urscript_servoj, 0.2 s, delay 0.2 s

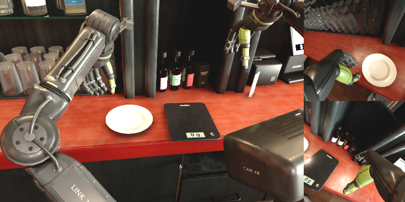R joints 147 18 -98 61 -73 98 -137, 470 -97 1367, 0 0 -100, 100 0 0, 96, tips 15 -12 123, 21 106 124, 4 106 125, -13 107 122, -28 104 102. L joints 143 43 -108 75 101 -105 77, 483 297 1265, -6 -28 -96, -67 -70 24, 23, tips 15 -28 124, 21 -66 125, 4 -66 125, -12 -68 122, -27 -70 109. Torso joints 378. Camera -146 256 1628, 83 -13 -55, -14 -99 3
servoj([2.5593, 0.3120, -1.7033, 1.0678, -1.2723, 1.7065, -2.3849]) # right
rq_move(0) # right
set_thumb([0.015, -0.012, 0.123]) # right
set_index([0.021, 0.106, 0.124]) # right
set_middle([0.004, 0.106, 0.125]) # right
set_ring([-0.013, 0.107, 0.122]) # right
set_little([-0.028, 0.104, 0.102]) # right
servoj([2.4962, 0.7427, -1.8815, 1.3167, 1.7582, -1.8383, 1.3356]) # left
rq_move(193) # left
set_thumb([0.015, -0.028, 0.124]) # left
set_index([0.021, -0.066, 0.125]) # left
set_middle([0.004, -0.066, 0.125]) # left
set_ring([-0.012, -0.068, 0.122]) # left
set_little([-0.027, -0.070, 0.109]) # left
set_torso([0.378])

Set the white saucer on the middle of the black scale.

servoj([2.5598, 0.3107, -1.7032, 1.0653, -1.2722, 1.7075, -2.3861]) # right
servoj([2.4765, 0.7750, -1.9570, 1.3392, 1.7980, -1.8644, 1.5982]) # left
rq_move(186) # left
set_thumb([0.015, -0.026, 0.125]) # left
set_index([0.021, -0.067, 0.126]) # left
set_middle([0.004, -0.067, 0.125]) # left
